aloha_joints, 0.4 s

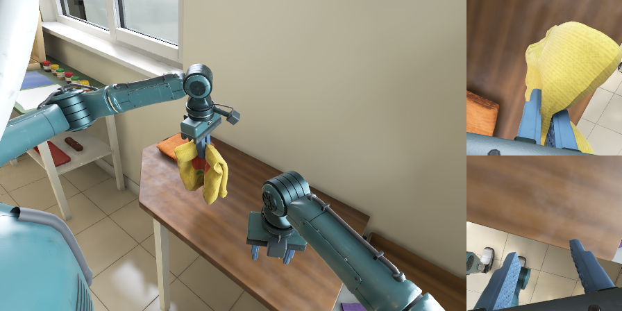R joints 89 43 -88 111 81 -88 38, 455 -154 132, 17 0 -99, 50 -86 8, 57. L joints 86 27 -69 82 76 -103 -32, 553 138 210, 16 0 -99, -98 -13 -15, 8. Torso joints 356. Base. Camera 97 -248 614, 70 44 -56, 60 -79 12
[1.507, 0.475, -1.196, 1.431, 1.335, -1.804, -0.554, 0.07, 1.556, 0.748, -1.533, 1.939, 1.416, -1.538, 0.655, 0.52, 0.356, 0.000, 0.000, 0.000]

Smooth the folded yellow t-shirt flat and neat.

[1.525, 0.494, -1.210, 1.410, 1.360, -1.796, -0.302, 0.06, 1.562, 0.748, -1.537, 1.939, 1.420, -1.536, 0.655, 0.52, 0.355, 0.000, 0.000, 0.000]
